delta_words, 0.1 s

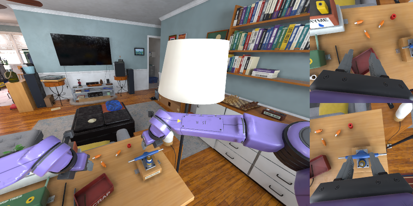R -20 403 428, -25 87 42, 86 0 51, 45. L -273 421 314, -5 87 49, 99 -1 11, 45. Base. Head -6 23. Camera 561, 1 40 92, 100 -2 0

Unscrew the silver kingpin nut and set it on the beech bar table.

R right 7 up 3 near 5 tipaway 0 L right 7 up 4 near 5 tipaway 0 B500500501
